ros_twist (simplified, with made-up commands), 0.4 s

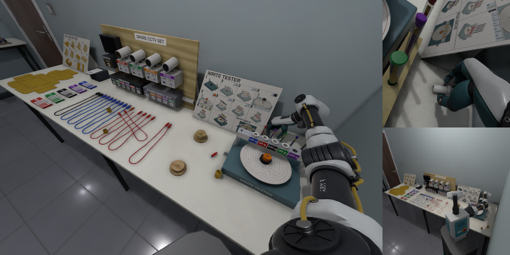R 376 -716 37, -9 -6 -99, 93 34 -11, 18, tips 15 24 124, 15 71 125, 6 44 74, -10 40 66, -22 39 60. Base. Camera 115 -46 575, 64 -35 -68, -45 -89 4

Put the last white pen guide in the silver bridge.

twist: {linear: {x: 0.000, y: -0.002, z: -0.039}, angular: {x: 0.00, y: 0.00, z: 0.00}}
gripper: {position: 0.018}
thumb: {thumb_x: 0.000, thumb_y: 0.000, thumb_z: 0.000}
index: {index_x: 0.000, index_y: 0.000, index_z: 0.000}
middle: {middle_x: 0.000, middle_y: 0.000, middle_z: 0.000}
ring: {ring_x: 0.000, ring_y: 0.000, ring_z: 0.000}
little: {little_x: 0.000, little_y: 0.000, little_z: 0.000}
cmd_vel: {linear: {x: 0.000, y: 0.000}, angular: {z: 0.000}}
